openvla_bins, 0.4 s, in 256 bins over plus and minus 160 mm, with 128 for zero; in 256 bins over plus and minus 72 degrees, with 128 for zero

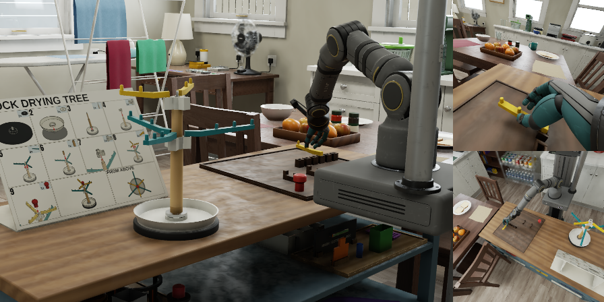R 263 -21 2173, -38 72 58, 76 -12 64, 18, tips 13 25 104, 18 55 105, 4 57 105. Base. Camera 495, 2 -98 -21

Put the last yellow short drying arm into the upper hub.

128 136 130 128 128 128 64 128 125 129 128 128 129 128 127 129 128 128 128
